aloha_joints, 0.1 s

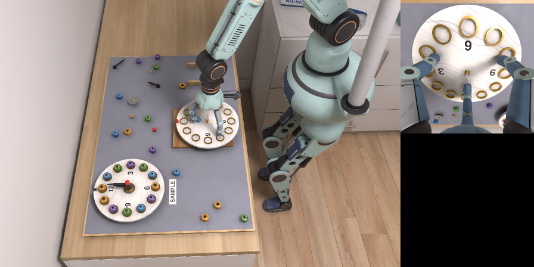R joints -25 31 115 -4 29 -32, 401 189 67, 1 1 -100, 50 86 1, 95, tips 0 -64 147, 55 38 147, -30 18 146. Torso joints 309. Base. Camera 469 1031 1126, -3 -59 -81, -100 4 0
[-0.428, 0.536, 2.002, -0.071, 0.512, -0.556, 0.67, 0.000, -0.064, 0.147, 0.055, 0.038, 0.147, -0.030, 0.018, 0.146, 0.309, 0.000, 0.000, 0.000]

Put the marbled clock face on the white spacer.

[-0.428, 0.540, 2.006, -0.078, 0.497, -0.547, 0.78, 0.000, -0.076, 0.147, 0.064, 0.043, 0.146, -0.046, 0.028, 0.147, 0.309, 0.000, 0.000, 0.000]
